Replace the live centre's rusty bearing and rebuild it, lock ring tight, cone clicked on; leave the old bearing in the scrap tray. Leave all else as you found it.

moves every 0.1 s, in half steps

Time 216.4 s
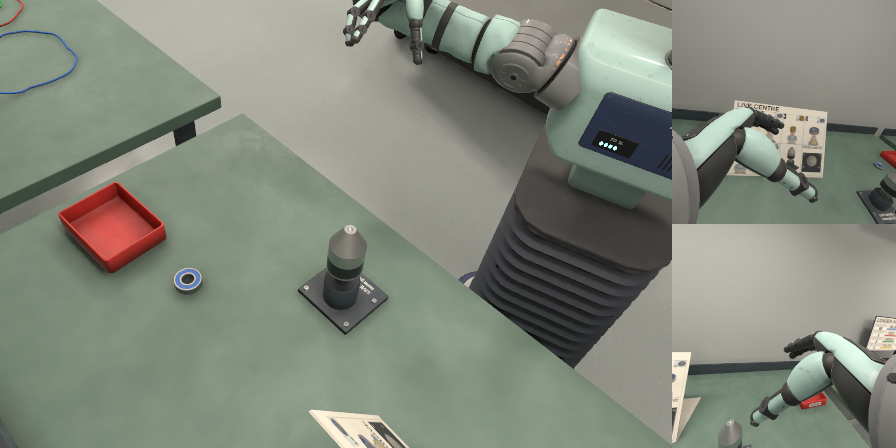C549 R524604417487567427407467485081t513490603i518589604m503590605e529630506 L610617318426555539551508585080t513510603i518411604m503411605e709644335

R502496502 L502498502
B501495500
B504482500
B508468501
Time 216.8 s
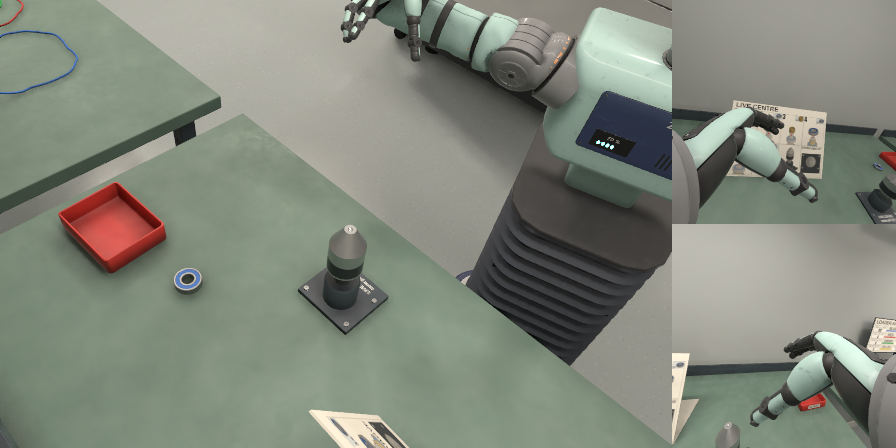C549 R522603417487567427407466485081t513490603i518589604m503590605e526630507 L607617318426554540551508585080t513510603i518411604m503411605e705644336

L483496507 B511458501
R481506508 B512455501
B510460501
B507473500
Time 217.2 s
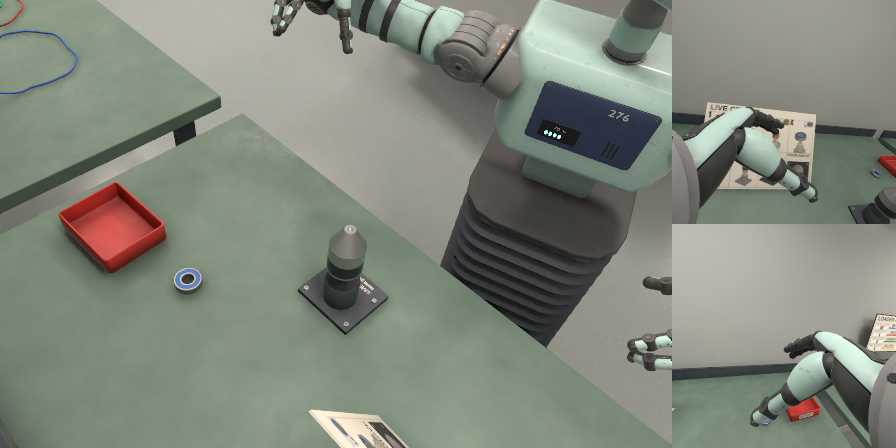C549 R498605423488567427407468485081t513490603i518589604m503590605e507630511 L584617324427555539551508586080t513510603i518411604m503411605e688644340

B503489500
hold
hold
hold
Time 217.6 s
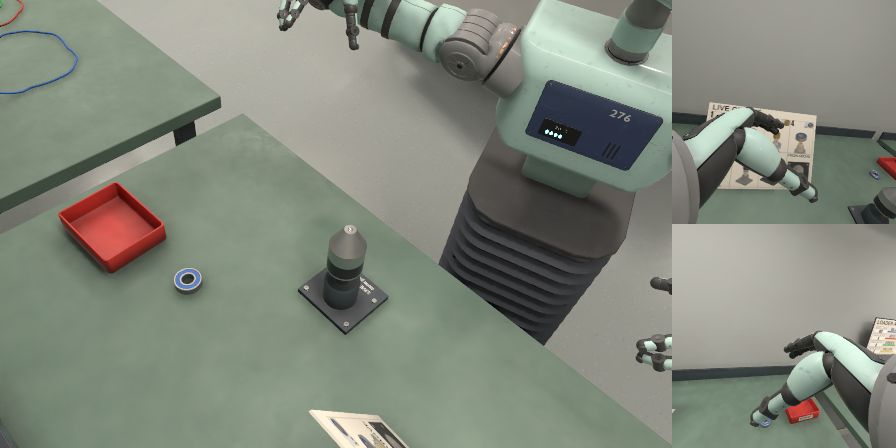C549 R502603422487567427407466485081t513490603i518589604m503590605e505629511 L588617323426554539551508586080t513510603i518411604m503411605e686644341

hold
hold
hold
hold
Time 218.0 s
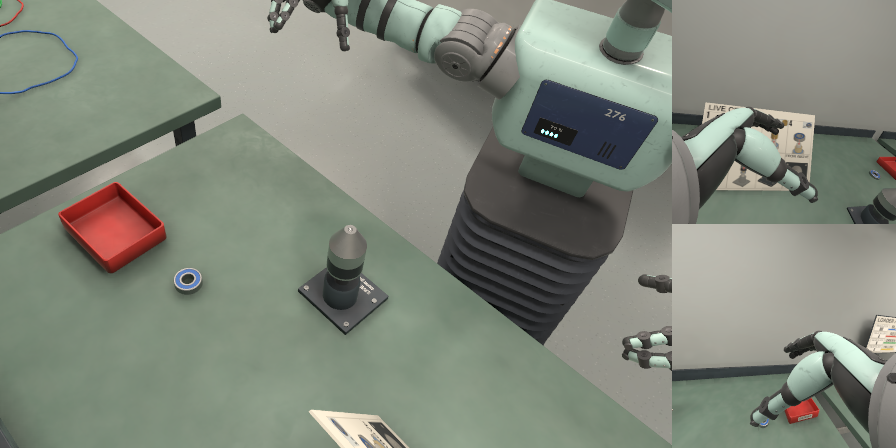C549 R499604423488567427407467485081t513490603i518589604m503590605e505630511 L585617324426555539551508586080t513510603i518411604m503411605e685644341

hold
hold
hold
R500500500502498500500
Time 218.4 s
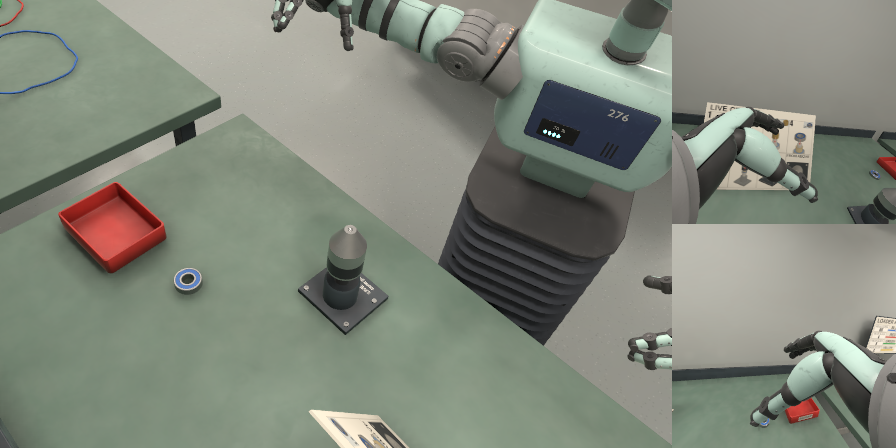C549 R500604422488567427407467485081t513490603i518589604m503590605e505630511 L586617324426555539551508586080t513510603i518411604m503411605e685644341

R504506491505494503500
R513514481511488506500e492502487
R519520472516480507500e490502479
R523528461520474511500e488502478
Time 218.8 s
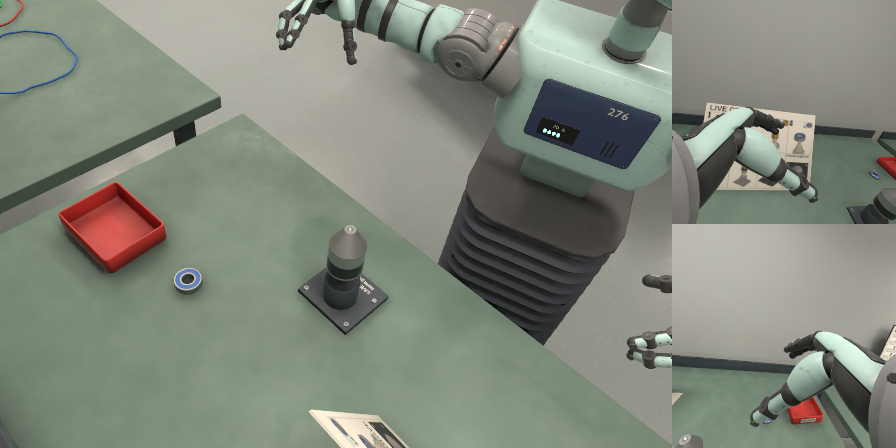C549 R502609417493574433411464471081t513490603i518589604m503590605e503630509 L586617324426555539551508586080t513510603i518411604m503411605e685644341

R526536455525468514500e487498472
R532538451528462517500e486496468
R538544450528458521500e486496466
R542548450531452525500e484496458
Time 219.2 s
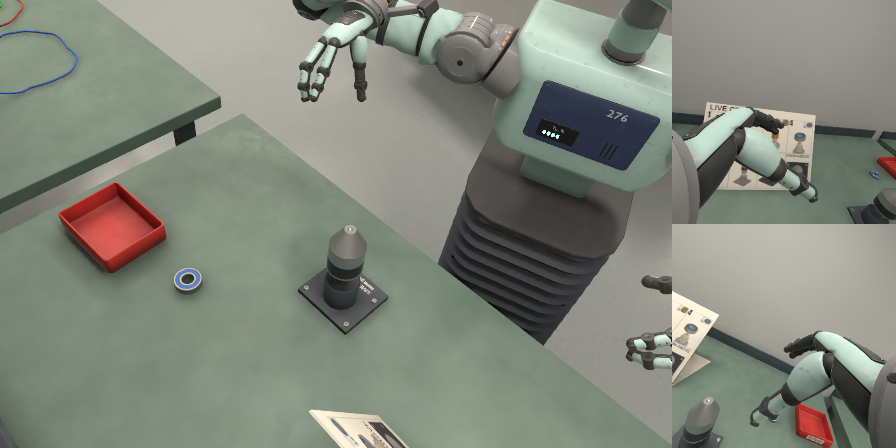C549 R509619406498586449430463439081t513490603i518589604m503590605e500629502 L586617324426555539551508586080t513510603i518411604m503411605e685644341

R544548449532448529500e484494456
R546550453528446531500e488488459
R545550457528446531500e488486459
R540548462527446534500e491480463
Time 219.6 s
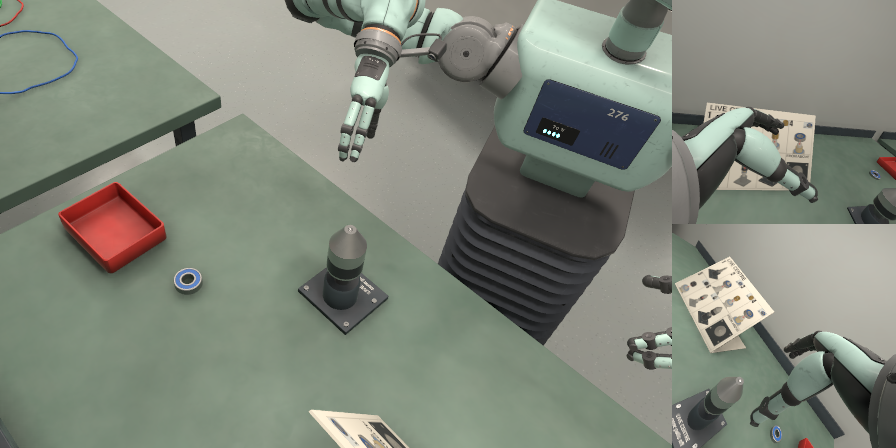C549 R519631396492595469470468410081t513490603i518589604m503590605e498626493 L586617324426555539551508586080t513510603i518411604m503411605e685644341

R537548467523446534500e494480467
R531544472520446533500e494484469
R527540479518450531500e497480472
R521538484516454530500e498478478
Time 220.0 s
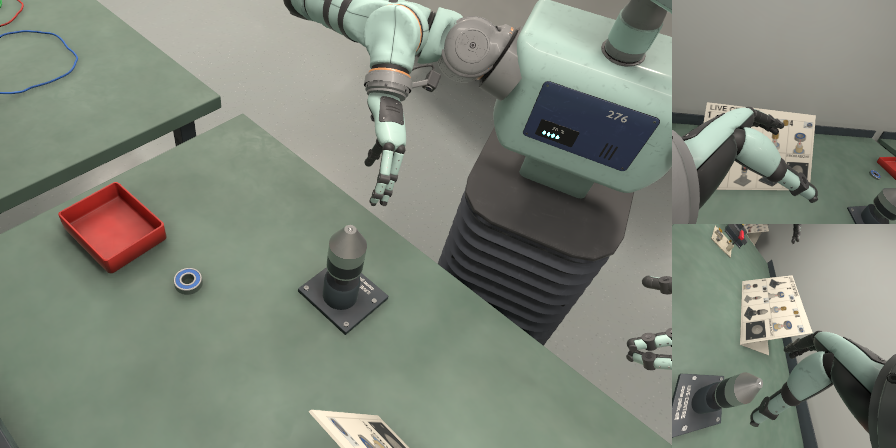C549 R524641391477595479513481403081t513490603i518589604m503590605e497621487 L586617324426555539551508586080t513510603i518411604m503411605e685644341

R516532489513456526500e501478482
R511528492511462524500e501478486
R505524495508468521500e502482489
R503520495505472517500e502484491
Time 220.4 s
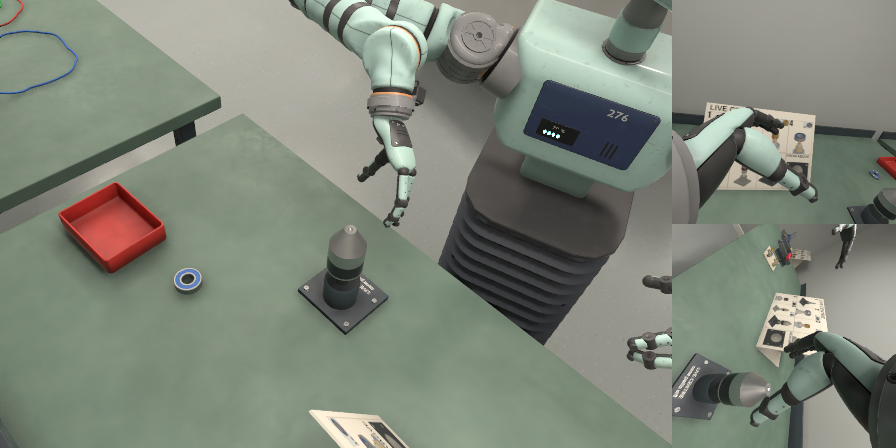C549 R525648389467592478542494409081t513490603i518589604m503590605e497615484 L586617324426555539551508586080t513510603i518411604m503411605e685644341

R504516497505476515500e501490492
R502510500504482511500e501492492
R500506502501488508500e500498498
R500502502501494504500
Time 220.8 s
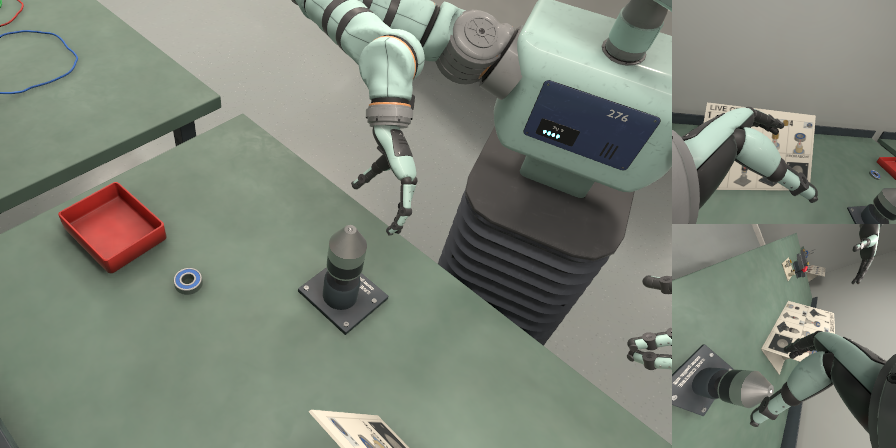C549 R525651388462589476553500415081t513490603i518589604m503590605e498613484 L586617324426555539551508586080t513510603i518411604m503411605e685644341

hold
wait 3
R502496502
R503494504
R503494504
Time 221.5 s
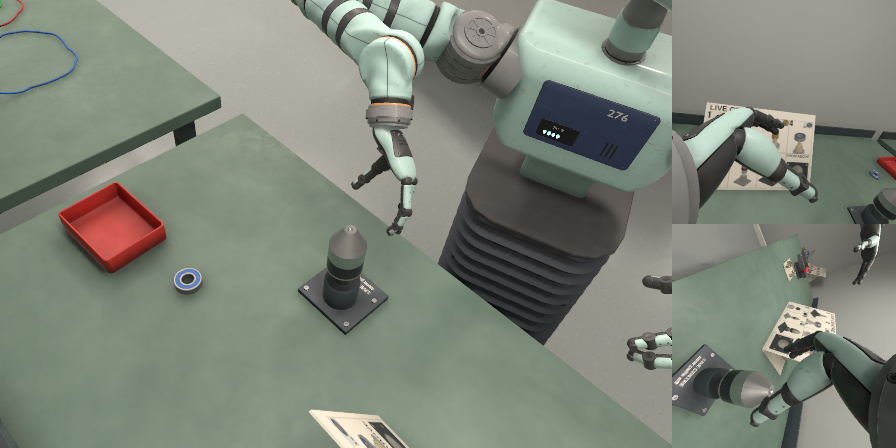C549 R525651388462589476553500415081t513490603i518589604m503590605e498613484 L586617324426555539551508586080t513510603i518411604m503411605e685644341

hold
R502496502
hold
hold
hold
Ri501500500m501500500
Ri502500500
Rm502500500
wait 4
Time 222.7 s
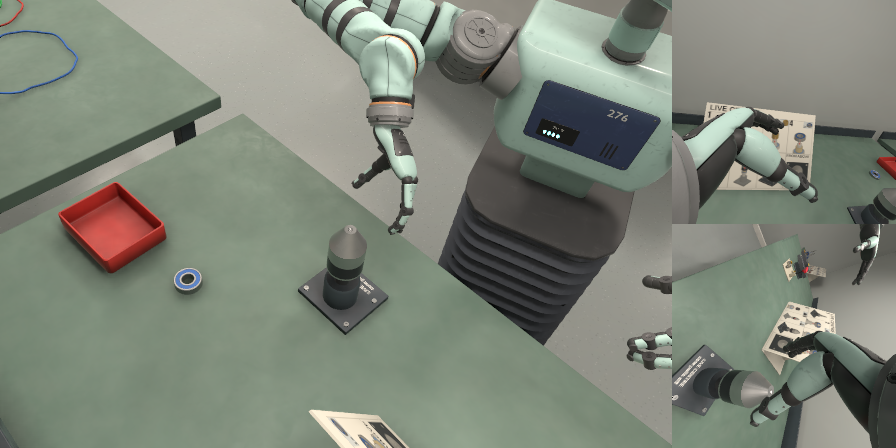C549 R525651388462589476553500415081t513490603i520589604m506590605e498613484 L586617324426555539551508586080t513510603i518411604m503411605e685644341

R493518495t500502501i500495501m500497500
R486540488t500504501i500493501m500495500
R481552485t500505501m500495500
R479556484t500505501m500495500
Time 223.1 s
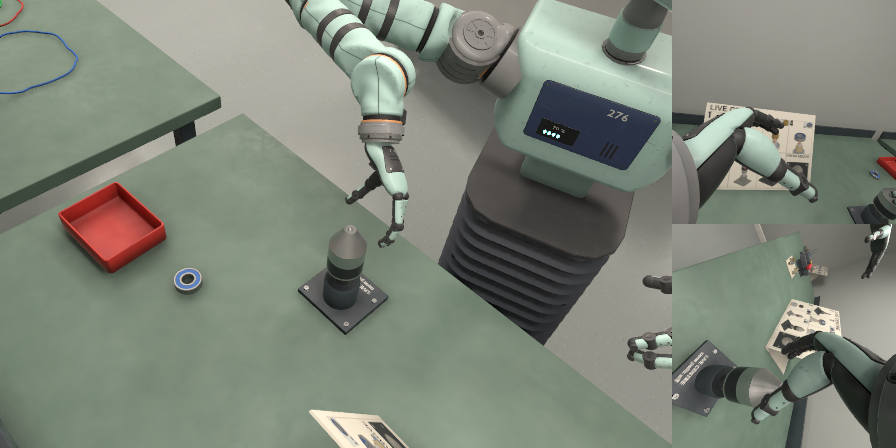C549 R522658386462589476553500415079t513493604i520582605m506585605e497617482 L586617324426555539551508586080t513510603i518411604m503411605e685644341

R479552488
R482542491t500502501i500498500
R486534492t500513502i500492501m500493500
R491528494t500501500i500499500m500499500
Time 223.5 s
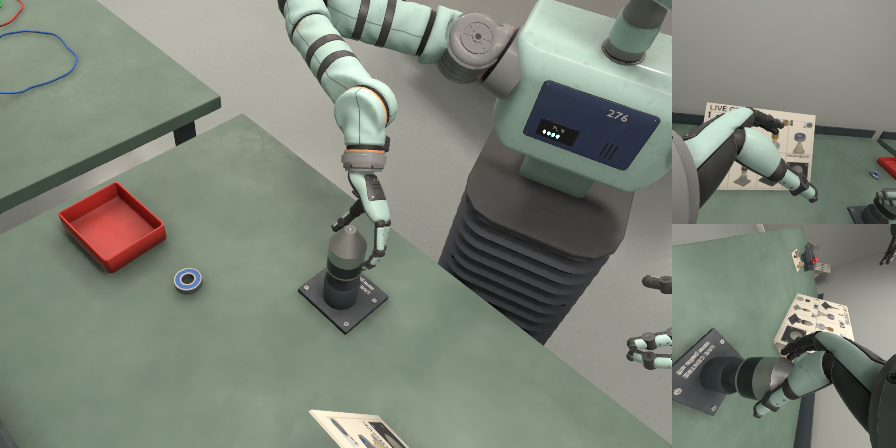C549 R518668383462589476553500415072t513497605i520580605m505582605e495622480 L586617324426555539551508586080t513510603i518411604m503411605e685644341

R493514497t500508501i500497501m500495500e499502494
R498502500t500493498i500505499m500503500
Rt500495498m500503500
Rm500504500
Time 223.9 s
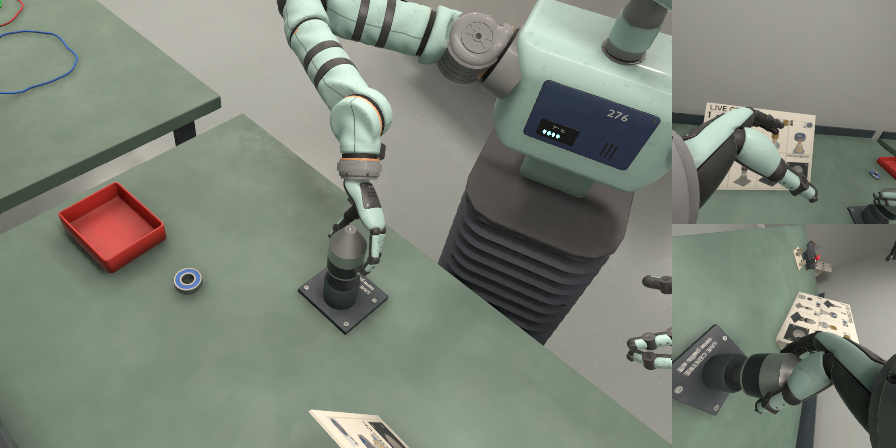C549 R517671382462589476553500415069t513499605i520581605m505580605e495622480 L586617324426555539551508586080t513510603i518411604m503411605e685644341

Rt500499499i500498500m500497500
Rt500506500i500491500m500490500
Rt500512500i500487500m500488500
Rt500513500i500488500m500488500
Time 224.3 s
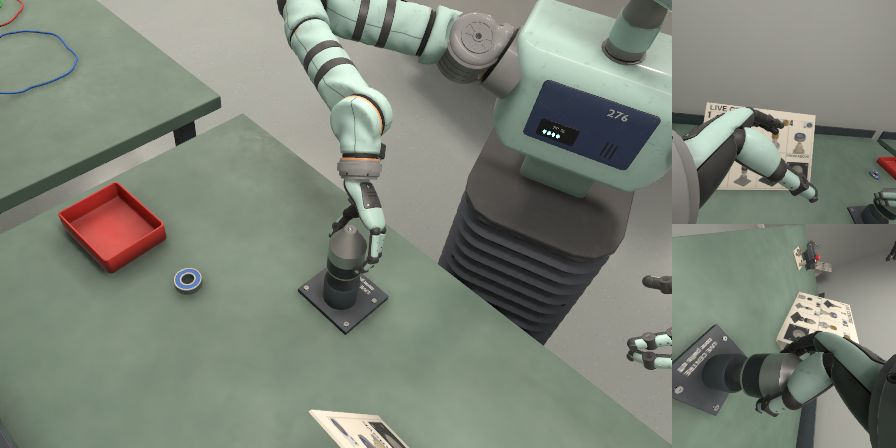C549 R517671382462589476553500415057t513503604i520573605m505573605e495622480 L586617324426555539551508586080t513510603i518411604m503411605e685644341

Rt500512500i500489500m500490500
Rt500508500i500496500m500497499
Rt501524497i499489499m500490497
Rt503540490i498482497m499483494
Rt504543488i498479496m499480494
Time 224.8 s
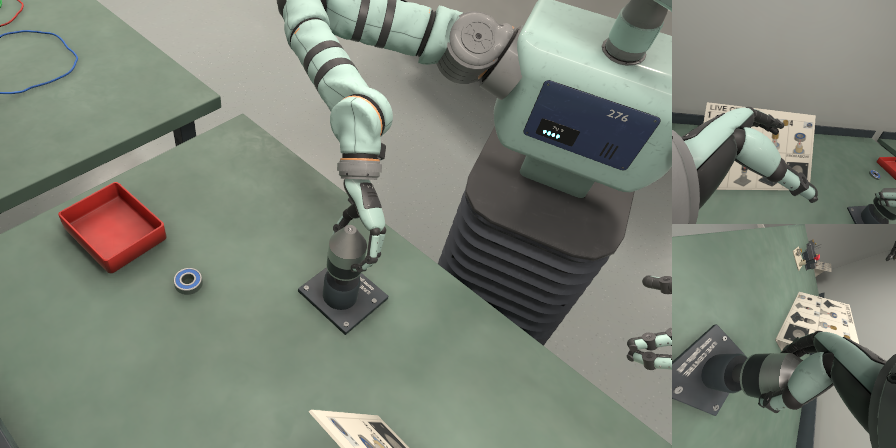C549 R517671382462589476553500415050t513507604i520570605m505570605e495622480 L586617324426555539551508586080t513510603i518411604m503411605e685644341

Rt504543487i498477496m500479494
hold
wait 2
R502490502
R502482502
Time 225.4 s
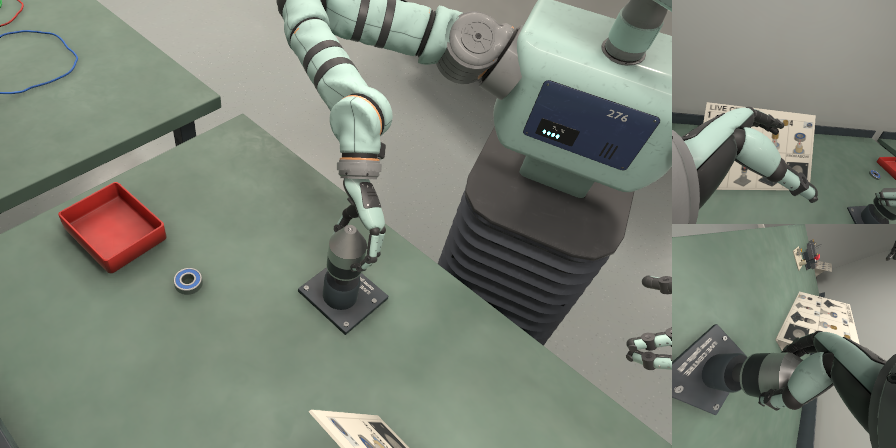C549 R517671382462590477553500415050t514507605i520570605m506570605e495621480 L586617324426555539551508586080t513510603i518411604m503411605e685644341

R504476501
R504468501
R507458503
R505448503
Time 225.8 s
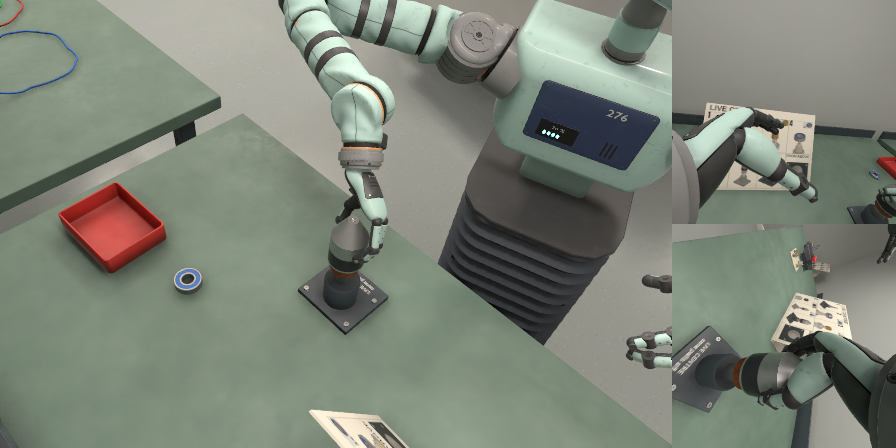C549 R517665382462589476553500415050t515507605i520570605m506570605e496619480 L586617324426555539551508586080t513510603i518411604m503411605e685644341

R502434502
R501422504
R489430518500504500500
R472452536500510500500
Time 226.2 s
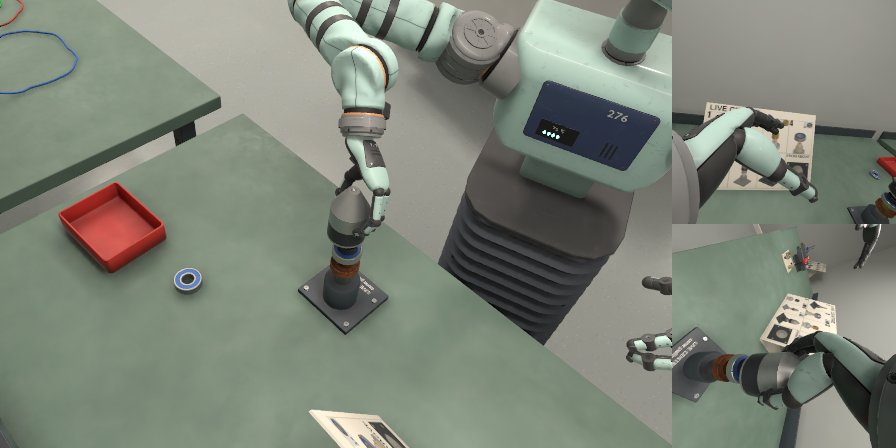C549 R515651385462589477551500414050t515507605i520570605m506570605e497614483 L586617323426555539551508586080t513510603i518411604m503411605e685644341

R453486553500514500500
R441518568500518500500
R438532572500520502500
R438532570500518502500
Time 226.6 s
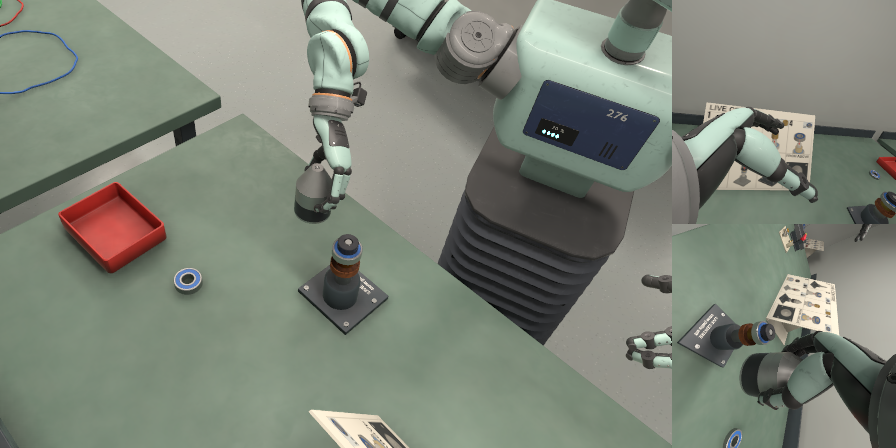C549 R501656399459589482540500408050t515507605i520570605m506570605e504608498 L586617324426555539551508585080t513510603i518411604m503411605e685644341

R438532570500518500500
R438532570500520500500
R438530572502520502500
R438532572502518502500
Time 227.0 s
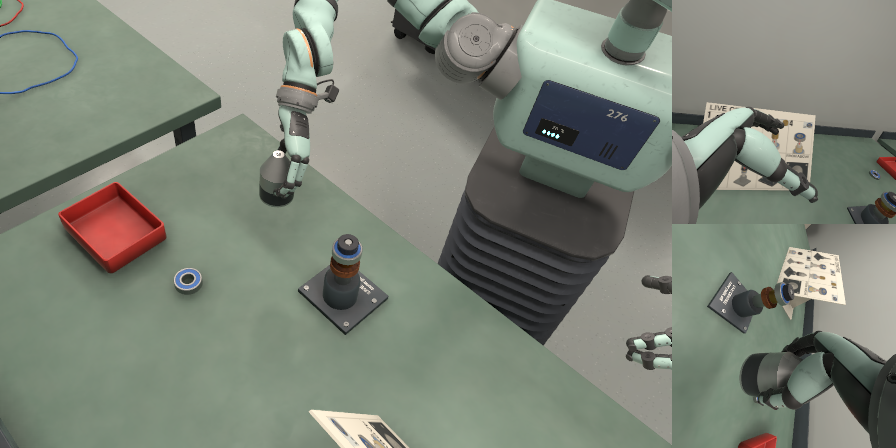C549 R488664413457589487528500404050t515507605i520570605m506570605e513601508 L586617324426555539551508586080t513510603i518411604m503411605e685644341

R443540567500518500500
R450552560500516500500e503504508
R463568543502512500500
R476576527502508502500
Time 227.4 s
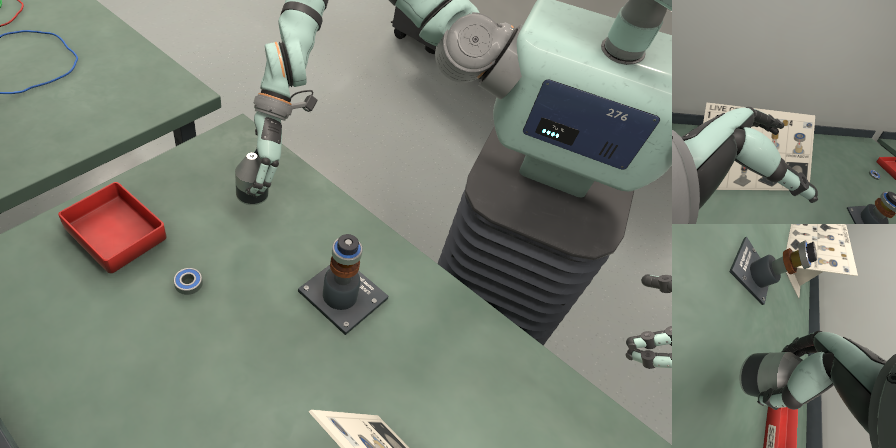C549 R475680426456589493516500401050t515507605i520570605m506570605e514601510 L586617324426555539551508586080t513510603i518411604m503411605e685644341

R492564514
R505544503
R508518501500500500500
hold
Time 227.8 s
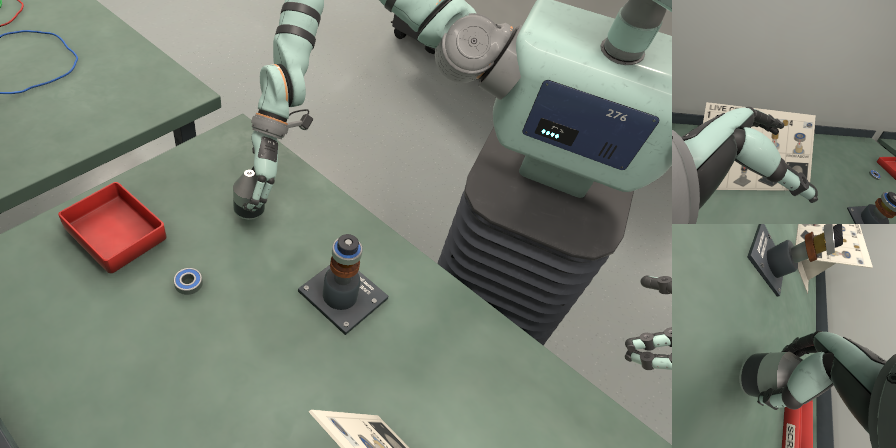C549 R474689427456589493515500401050t515507605i520570605m506570605e510604507 L585617324426555539551508586080t513510603i518411604m503411605e685644341

hold
hold
hold
hold
